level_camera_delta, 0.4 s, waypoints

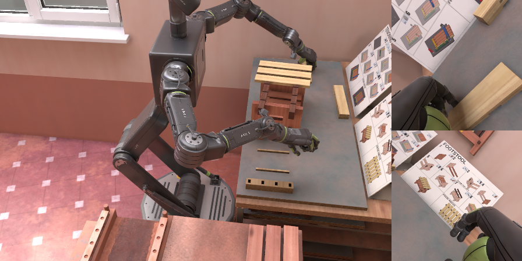R 353 1033 1073, 34 94 4, 93 -34 12, 35, tips 15 22 124, 24 72 125, 7 72 125, -10 40 66, -22 39 59. L 531 1158 1815, 4 97 24, -99 -1 17, 24, tips 15 -19 124, 15 -73 126, 6 -44 69, -10 -40 61, -21 -40 55. Base. Camera 1972, -3 65 76, 100 4 0

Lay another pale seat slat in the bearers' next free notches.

R500500500500500500500t500500500i500500500r500500500l500500499 L496458491500497500485t500494499i501506499m500500497r500500497l500499497 B500500500
